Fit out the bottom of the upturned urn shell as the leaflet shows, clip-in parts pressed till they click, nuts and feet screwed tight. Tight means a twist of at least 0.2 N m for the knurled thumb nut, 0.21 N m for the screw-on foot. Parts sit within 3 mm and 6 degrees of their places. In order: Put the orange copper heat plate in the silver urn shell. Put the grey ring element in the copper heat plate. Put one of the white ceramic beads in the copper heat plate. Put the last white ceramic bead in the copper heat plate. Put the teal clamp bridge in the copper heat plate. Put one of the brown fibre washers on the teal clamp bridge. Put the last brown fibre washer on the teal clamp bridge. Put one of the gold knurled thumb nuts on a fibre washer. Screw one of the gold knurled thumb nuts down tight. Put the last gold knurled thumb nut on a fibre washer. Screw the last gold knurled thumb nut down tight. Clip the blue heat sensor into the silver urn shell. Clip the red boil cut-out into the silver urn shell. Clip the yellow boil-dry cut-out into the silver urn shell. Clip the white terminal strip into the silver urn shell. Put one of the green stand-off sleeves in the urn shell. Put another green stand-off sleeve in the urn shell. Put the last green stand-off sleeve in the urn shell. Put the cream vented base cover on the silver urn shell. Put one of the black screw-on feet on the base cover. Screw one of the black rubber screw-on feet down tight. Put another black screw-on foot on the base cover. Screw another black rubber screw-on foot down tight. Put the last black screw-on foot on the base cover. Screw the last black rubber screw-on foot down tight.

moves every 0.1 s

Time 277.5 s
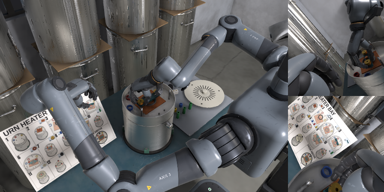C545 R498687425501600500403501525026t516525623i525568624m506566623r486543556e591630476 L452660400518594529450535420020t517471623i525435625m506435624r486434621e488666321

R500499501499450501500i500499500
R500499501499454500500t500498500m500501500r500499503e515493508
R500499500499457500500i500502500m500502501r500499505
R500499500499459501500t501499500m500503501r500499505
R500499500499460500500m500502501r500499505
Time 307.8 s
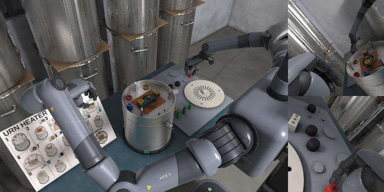C545 R575746543500600500401500515005t516530623i525560625m506543573r487540565e651649488 L452660400518594529450535420020t517471623i525435625m506435624r486434621e488667321

Rt502517494m500500497r500500497
Rt504518494i499482493m500500497r500500497
Rm500500497r500500497
Rm500500497r500500497
hold
R500498499m500500497r500500497
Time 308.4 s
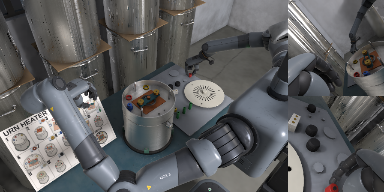C545 R575746543500600500401500515004t514531623i525559625m506543568r487540560e651649488 L452660400518594529450535420020t517471623i525435625m506435624r486434621e488667321

R500490499
R499480499
R494470491500497500500t506518495m500501498r500501498
R489465481500493500500
R483466471500490500500
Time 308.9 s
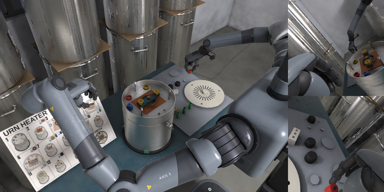C545 R572734538500600500400500510004t515531623i525559625m506544565r487541557e655642487 L452660400518594529450535420020t517471623i525435625m506435624r486434621e488667321

R478470464500488500500m500501498r500502499
R476472461500486499500e500483499
R477472461499486499500
R476471462499487500500
R476472462499487500500
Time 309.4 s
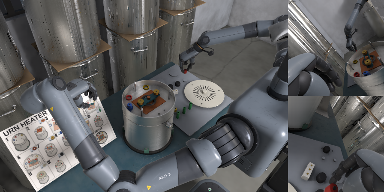C545 R559718518500600501401500485005t515531623i525559625m506545563r486543556e656634487 L452660400518594529450535420020t517471623i525435625m506435624r486434621e488666321

R476471461499486500500
R476471461499486500500e489490502
R476472462499486500500
R476472461500486500500
R476471462500487500500
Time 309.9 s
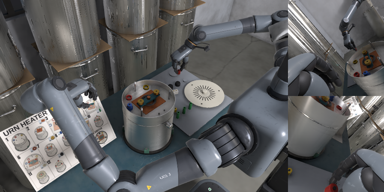C545 R546702497500600500408500460005t515531623i525559625m506545563r486543556e650629488 L452660400518594529450535420020t517471623i525435625m506435624r486434621e488666321

R476471462499487500500
R477471461499486500500e479492502
R476472462500486500500t506518494e475492502
R475473462500487500500e474493501
R473473462499487500500e469494500
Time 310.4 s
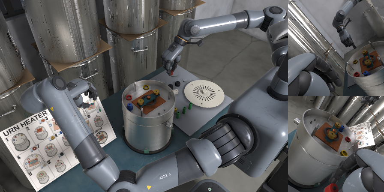C545 R532686475500600501422500438005t516531623i525559625m506545563r486543556e638625489 L452660400518594529450535420020t517471623i525435625m506435624r486434621e488666321

R470476464499486500500e463497499
R467480464500486500500e457498497
R463485466500486500500e452499493
R459488467500486501500
R457493470500486501500
